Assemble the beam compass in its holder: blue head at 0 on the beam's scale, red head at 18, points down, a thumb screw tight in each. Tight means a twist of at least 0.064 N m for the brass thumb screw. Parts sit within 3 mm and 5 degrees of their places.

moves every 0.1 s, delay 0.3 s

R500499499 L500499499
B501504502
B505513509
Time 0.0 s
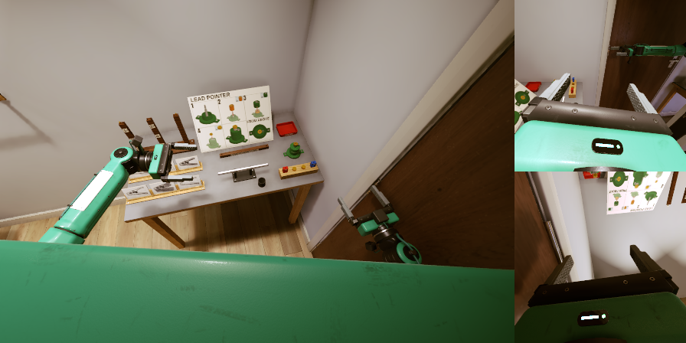C557 R580656330471506596405509471110e588636185 L446643353600507503502506400110e373628260

B510525517
R496499501 B515537525
B519547531
B521554536
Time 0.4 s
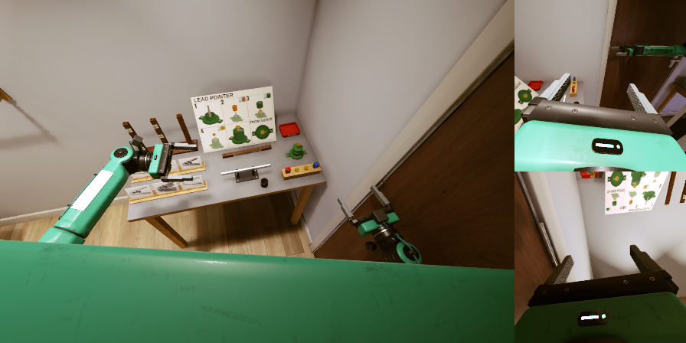C557 R579656330471506596405509471110e587636185 L445642353600507503502506400110e372628261

B522558538
B521558538
B520555536
B518548533
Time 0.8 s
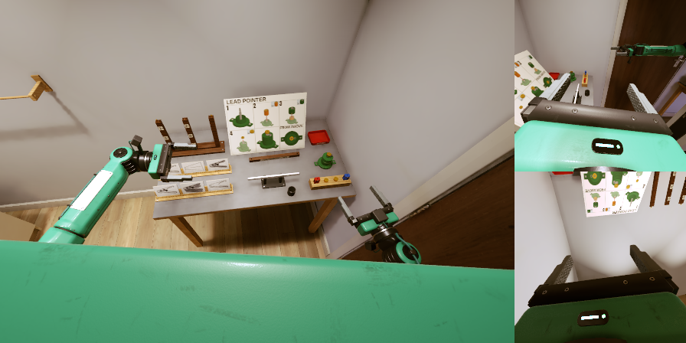C558 R580656330471507596405509471110e588636185 L446643353600507503502506400110e373628259

B516540527
B512529520
L505498498 B507517512
hold
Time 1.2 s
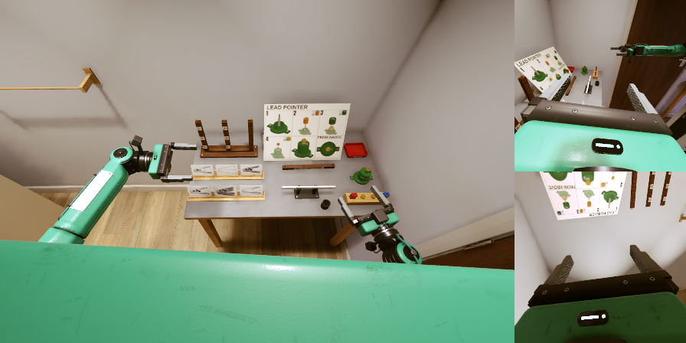C558 R581656330471507596405510471110e590636185 L446643352600507503502506400110e375628259

hold
hold
hold
hold
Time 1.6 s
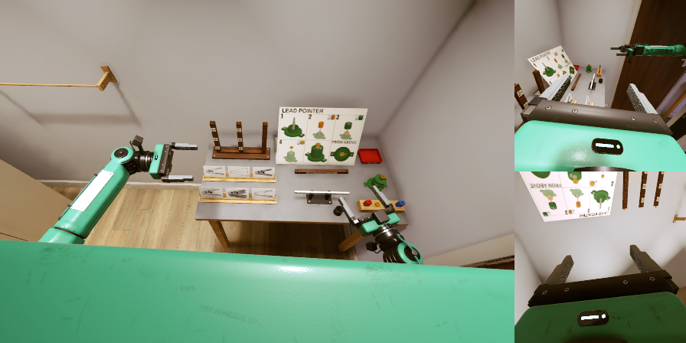C557 R581656329471507596405509471110e588636185 L447643352600507502502506400110e374628259

hold
hold
hold
hold
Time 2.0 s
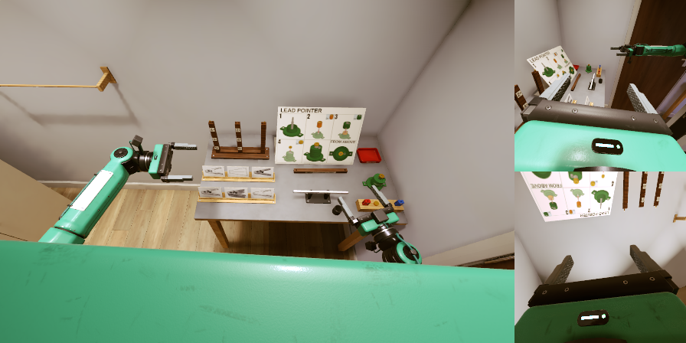C557 R580656330471507596405509471110e588636185 L446643353600507503502506400110e374628260

hold
hold
R502500502499501503500
R506500505498503509500
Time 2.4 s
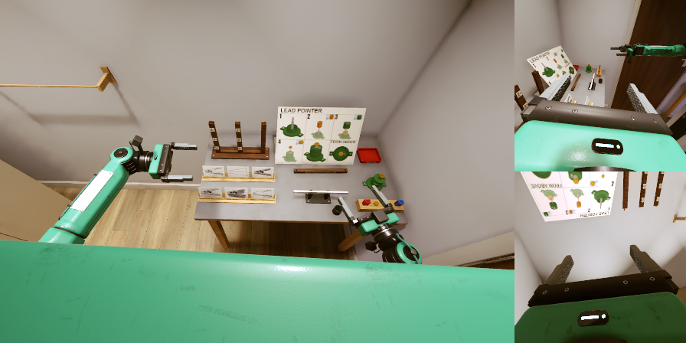C557 R580656330471507596405509471110e588636186 L446643353600507503502506400110e373628260

R510501509496505515500e510501508
R515503512494506522500e516500512
R519506516492508528500e519500515
R524509519491511534500e520500518
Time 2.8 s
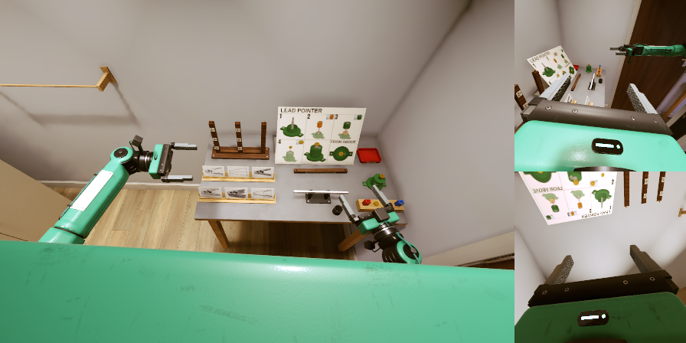C557 R582656332474506596404500474110e589637186 L446643353600507503502506400110e373628260

R528513521489513539500
R533518521486515542500
R536523520485517545500
R539528519484520547500
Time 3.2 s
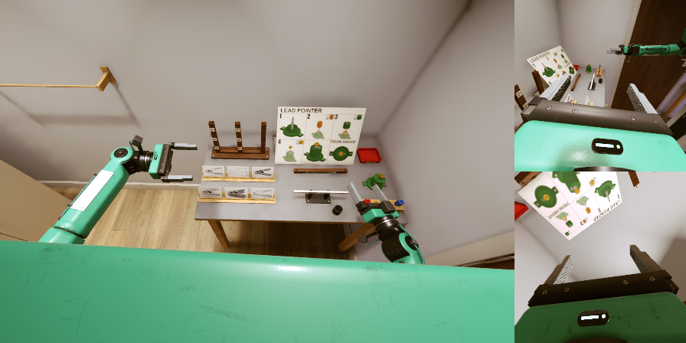C557 R591660339483508598412454489110e596637192 L446643353600507503502506400110e373628260

R541532516483523548500
R543534512482526548500
R543535506482528547500e531486527
R542534501483530545500e531483527
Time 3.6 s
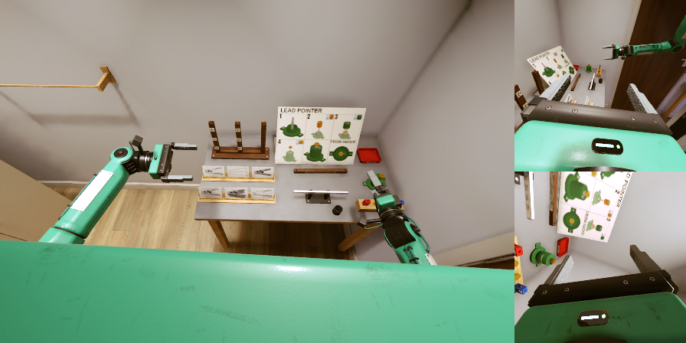C557 R609672349502527596473407526110e611634206 L446643352600507503502506400110e373628260

R541532496483532542500e529483525
R539528492484532538500e526483524
R535523488485532534500e523482521
R531518486486531530500e521482519
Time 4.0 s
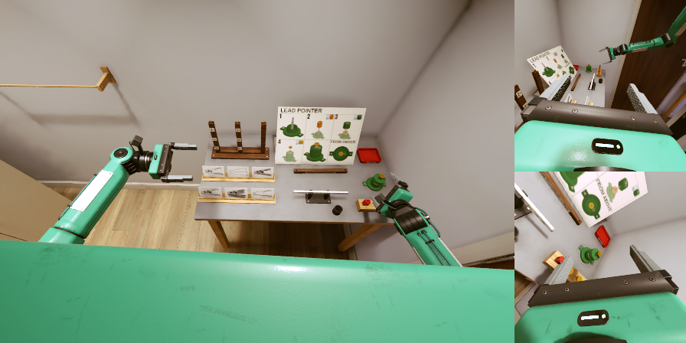C557 R627688350514555582551425542110e623628216 L446643352600507503502506400110e373628259

R526514485487528525500e518483517
R522509486489525520500e515485514
R517505487491521516500e512488512
R512504489493516512500e508491509
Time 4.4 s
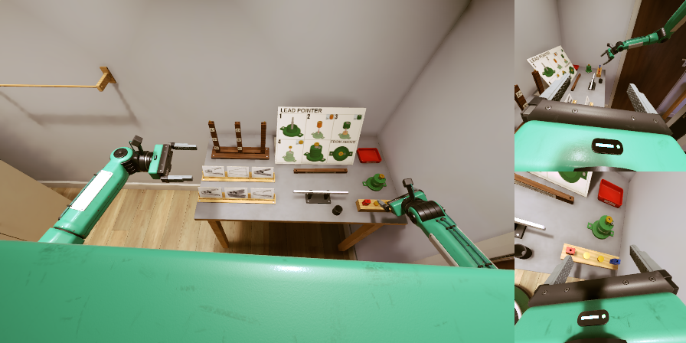C557 R641697345516577562592466519110e632620224 L446643352600507503502506400110e373628259

R509501493496511507500e505494507
R504500496498506504500e503497504
hold
hold
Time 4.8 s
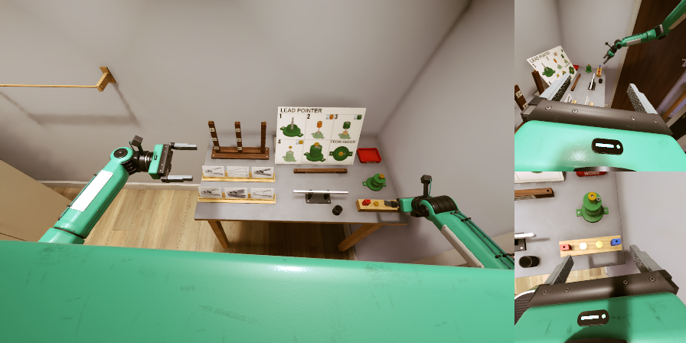C557 R646699341514585550599484499110e635617227 L446643352600507503502506400110e373628259

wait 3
R499498499
hold
R499498498
hold
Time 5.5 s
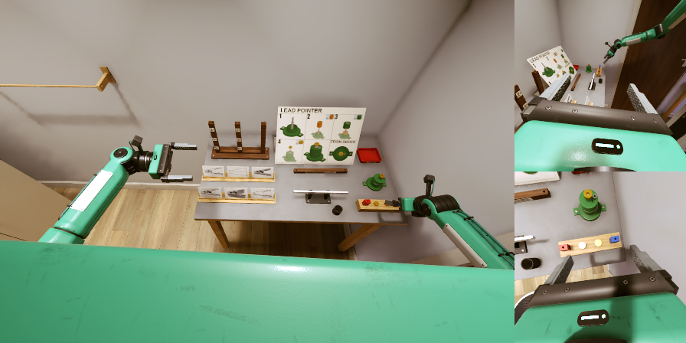C557 R647699341514586549599486496110e636616227 L446643352600507503502506400110e373628259

hold
hold
R500503499e499505502 L500503499e501504502
R500511499e499513502 L500511499e501512501
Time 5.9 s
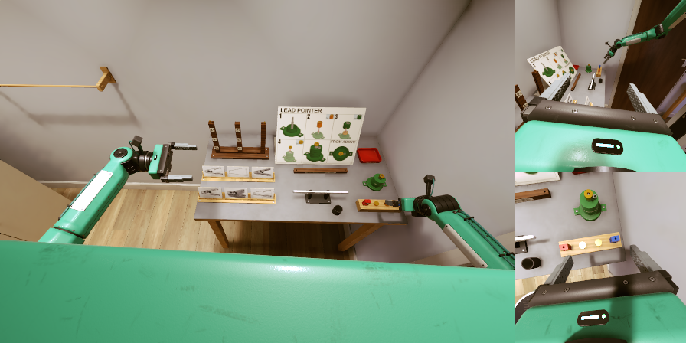C557 R647699340514586549599486496110e636615227 L446643352600507503502506400110e373628259

R499518499e499520502 L499518499e501519501
R499521500e499522502 L499522499e501522501
R500520500e500522502 L500521499e501521501
R500515499e500518501 L500515499e500518501
R500506499e501510500 L499506499e500509501
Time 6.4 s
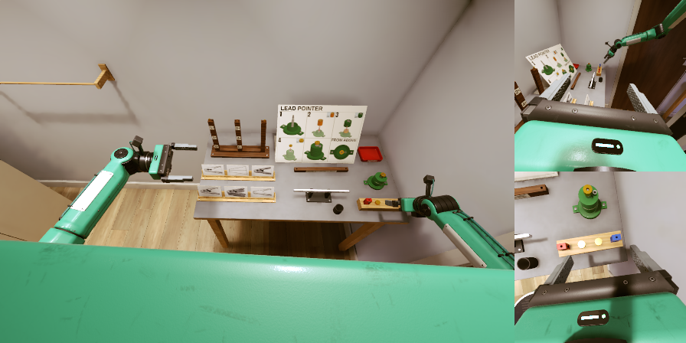C557 R647699340514586549599486496110e636616227 L446643352600507503502506400110e373628259

hold
hold
hold
R499500499 L500500499
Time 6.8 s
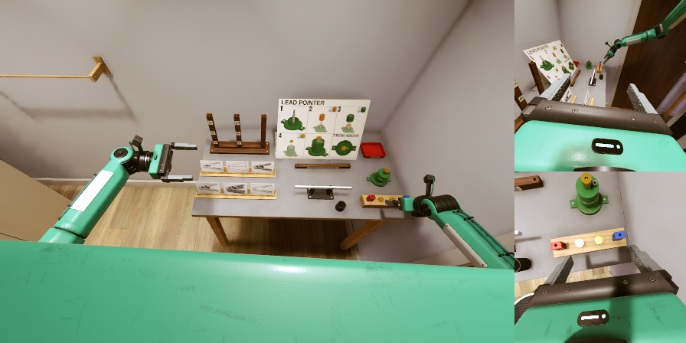C558 R647698340514586549599486496110e636615227 L446643352600507503502506400110e373628259

hold
hold
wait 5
R507496500500500500460
R515494502500500500460
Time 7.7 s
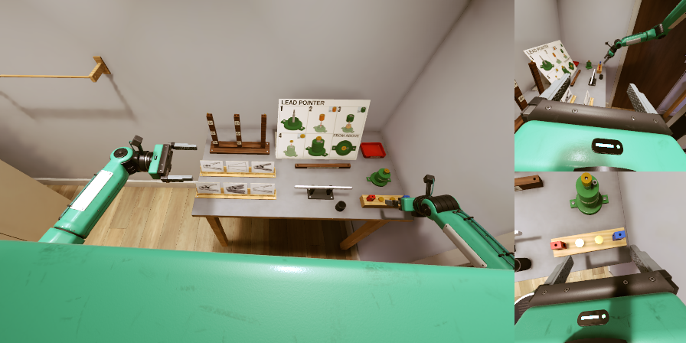C557 R647699340514586549599486496110e636616227 L446643352600507503502506400110e373628259

R523496506500500499460
R526500509500499499460
R521504509
R511506507501499500500
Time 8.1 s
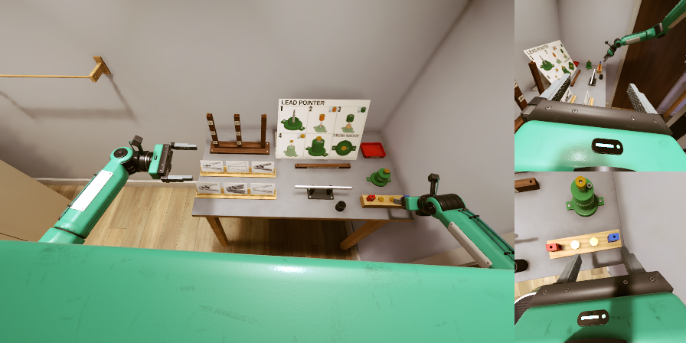C557 R653698342514586548599486496058e638614229 L446643352600507503502506400110e373628260

R502505504
R500501500500500500500
hold
hold
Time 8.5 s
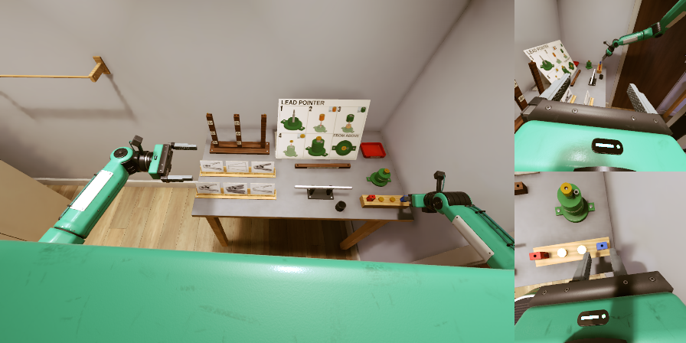C558 R658700345514586549599486497036e637614233 L446643352600507503502506400110e373628259

hold
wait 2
R500504503
R501510506
R501515508
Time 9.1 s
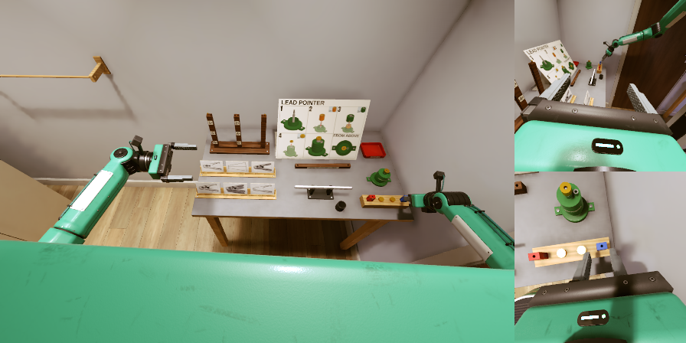C557 R659700345514586549599486497036e637614234 L446643352600507503502506400110e373628259

R502515508
R502513507
R501508505
R500504502
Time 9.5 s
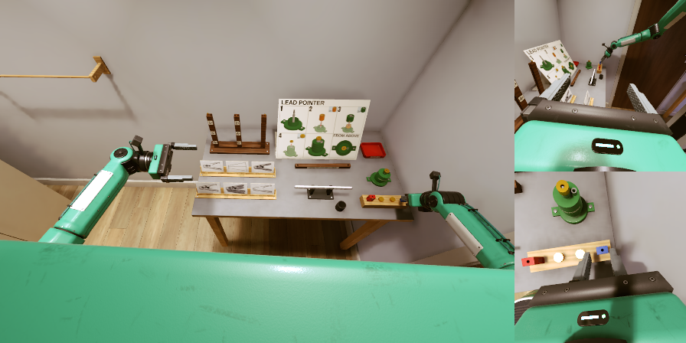C557 R659706349513586549599486497036e634618239 L446643352600507503502506400110e373628259

hold
hold
R499499499500500500464
hold
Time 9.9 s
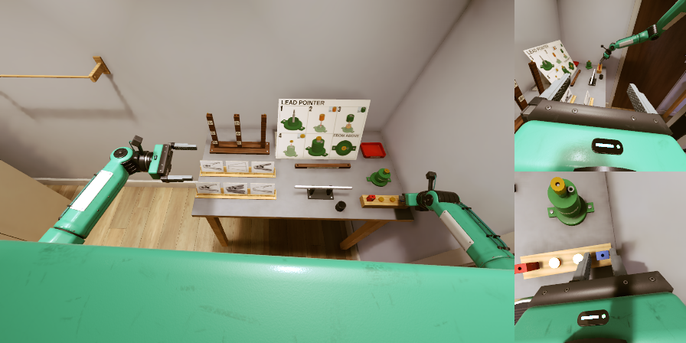C558 R660709350514586549599486497036e632619242 L446643352600507503502506400110e373628259

R499499499
hold
hold
hold
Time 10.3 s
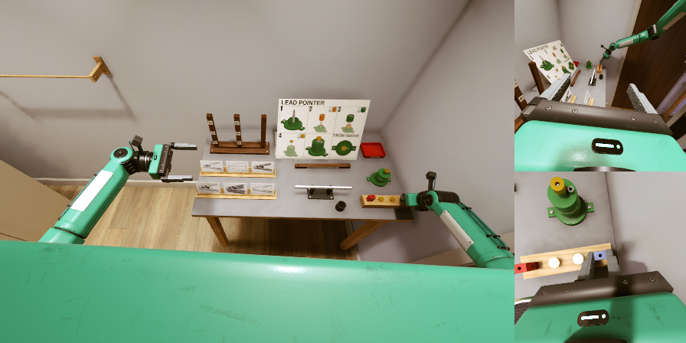C557 R660709350514586549599486497023e632619242 L446643352600507503502506400110e373628259

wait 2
R499491499
R498481499
R497470500
R492463501
R479461504
R465465507
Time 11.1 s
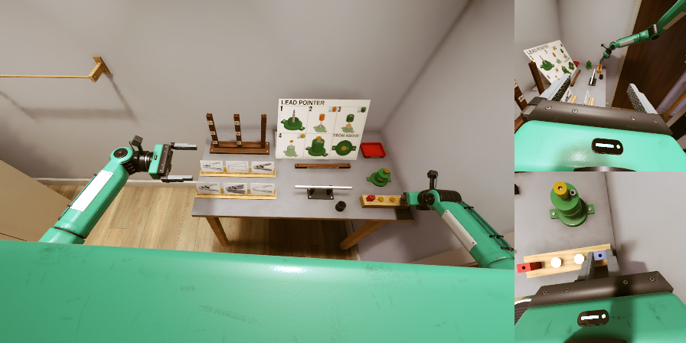C558 R659704350514586549599486497023e635617239 L446643352600507503502506400110e373628259

R455474509
R450482511
R447490511
R446495511
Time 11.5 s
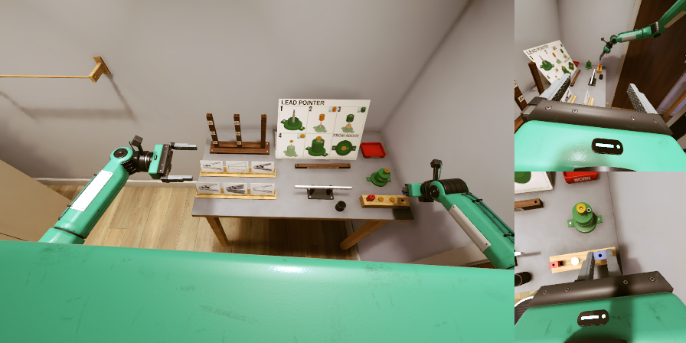C557 R651690352514586549599486497023e638614236 L446643352600507502502506400110e373628259

R445500511
R446501511
R446502510
R446502510
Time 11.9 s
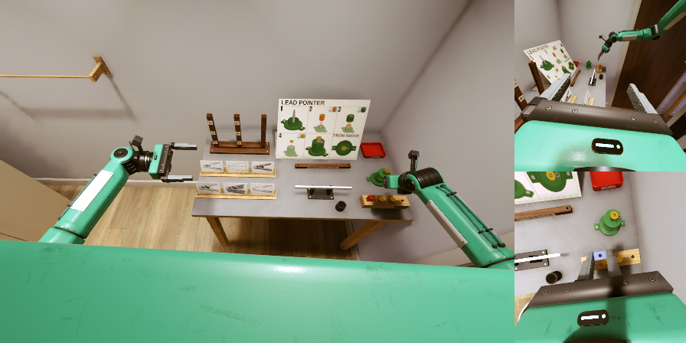C557 R626685358514586549599486497023e630622240 L446643352600507503502506400110e373628259

R446502510500500501500
R445501510
R446501510501501502500
R446502511501501502500
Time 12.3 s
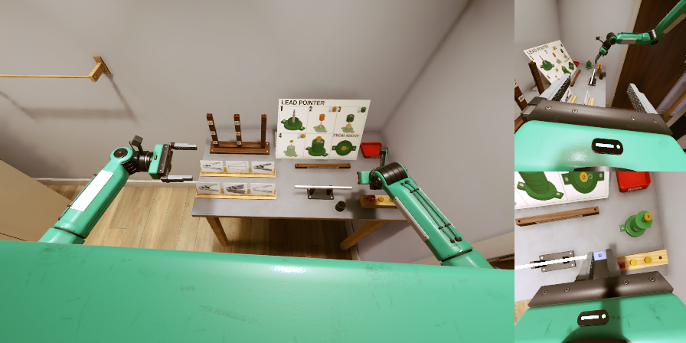C558 R606686362514586549599486497023e621629245 L446643352600507503502506400110e373628259

R446502511500500502500e468513521
R446502510500500503500e468511521
R446502510500501503500e466510519
R446503509500501503500
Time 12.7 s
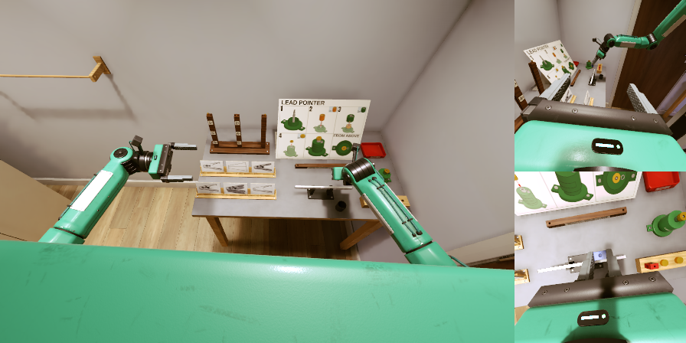C558 R579688368512586549599488496023e605638254 L446643352600507503502506400110e373628259

R446503508
R447507504501500502500
R450513497501501502500
R455520488500501502500
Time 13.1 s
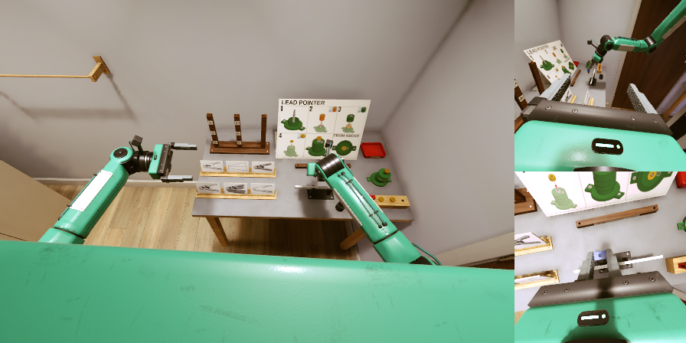C558 R559689372509587549600492495023e594641260 L446643352600507503502506400110e373628259

R468523482
R481523481
R493519486
R501514493
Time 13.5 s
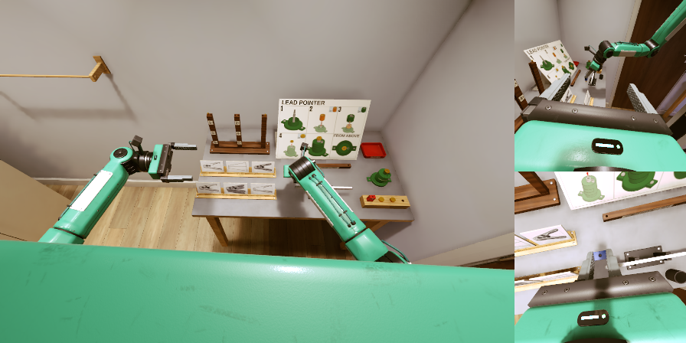C558 R535696371508587549600495494023e577646261 L446643352600507503502506400110e373628259

R503507498
hold
hold
hold
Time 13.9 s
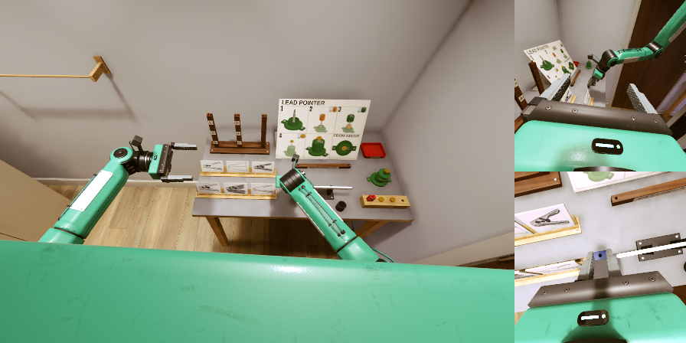C557 R532704367508587549600495494023e575647259 L446643352600507503502506400110e373628259

hold
hold
R502500499
hold
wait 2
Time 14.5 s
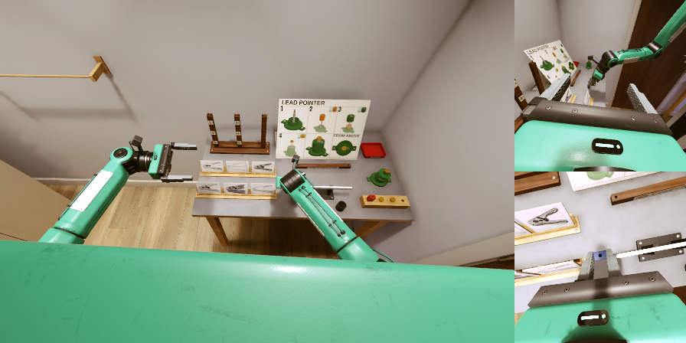C558 R533704367508587549600495494023e575647259 L446643352600507503502506400110e373628259

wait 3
R504500497500499500500e506498501
R507502496
R509502496500499501500
R508502496
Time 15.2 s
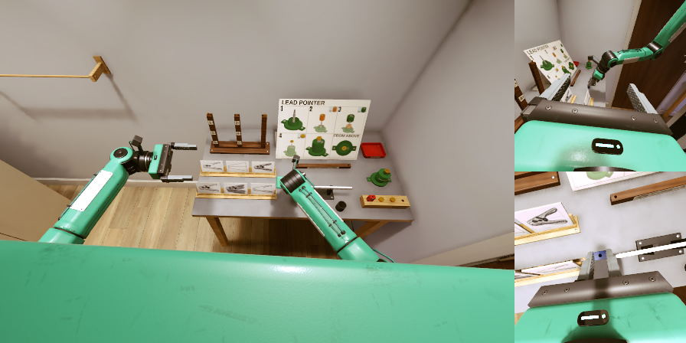C558 R533704366508587549600495494023e577646259 L446643352600507503502506400110e373628259

R508501496
R507501497
R507500499
R506499499
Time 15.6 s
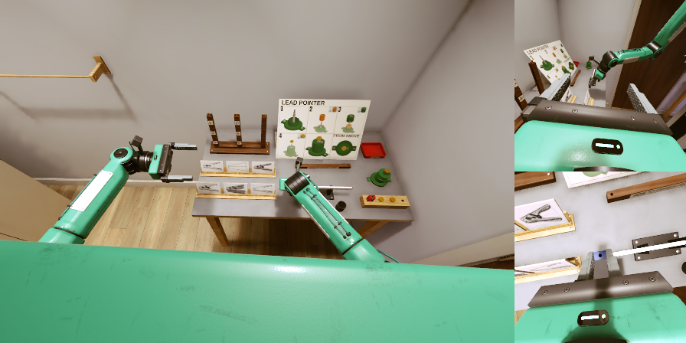C558 R536706365506587549600495495023e579646257 L446643352600507503502506400110e373628259

R504499499
hold
hold
hold
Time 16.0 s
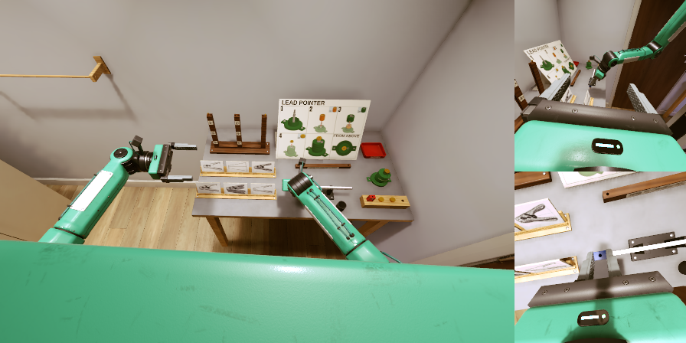C558 R539706365506587549600496495023e581646257 L446643352600507503502506400110e373628259

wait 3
R505499499
R509499499
R512499499
R514499499
R514499500
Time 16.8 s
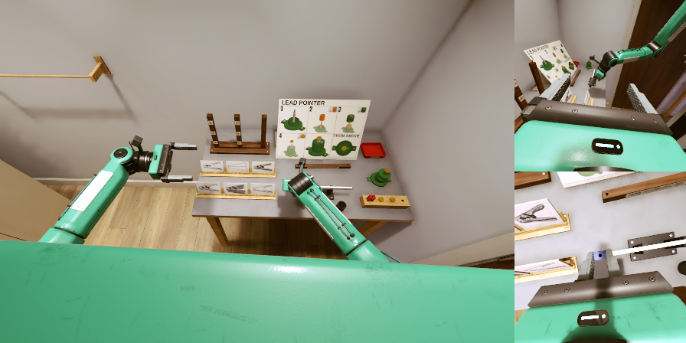C558 R540706365506587549600495495023e582646256 L446643352600507503502506400110e373628259

R513499500
R512499500
R510499500
hold
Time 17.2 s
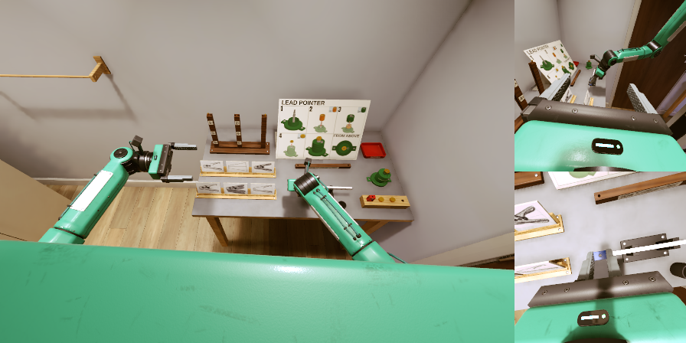C557 R545706365506587549600496495023e585645255 L446643352600507503502506400110e373628259

R502499500500500500500
hold
hold
hold
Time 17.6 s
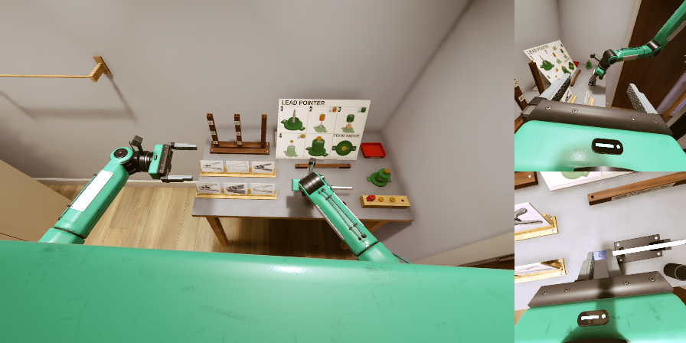C557 R548706365506587548600495495023e587645255 L446643352600507503502506400110e373628259

hold
hold
R500499500501500500515
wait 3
R500496497
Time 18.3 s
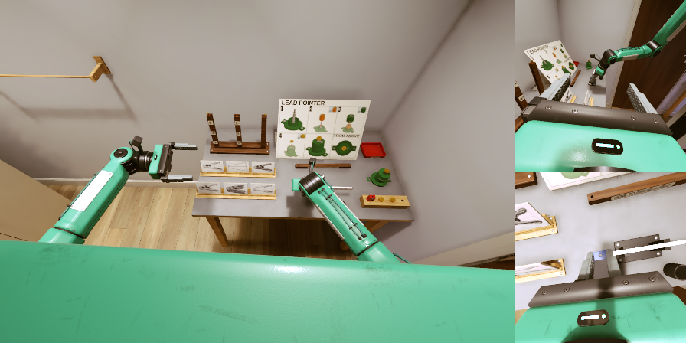C557 R548706365507587549600495495037e587645255 L446643352600507503502506400110e373628259

R500490494
R505483489
R513478485
R524477484
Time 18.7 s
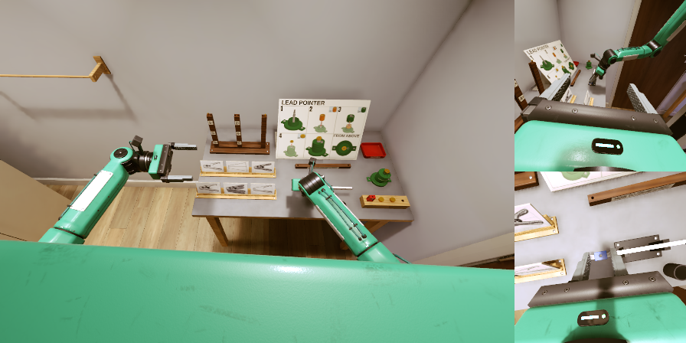C558 R548704364506587549600495495038e587645254 L446643352600507503502506400110e373628259

R536481485e533491486
R545489486
R550496488500499501500
R550500489499499502500
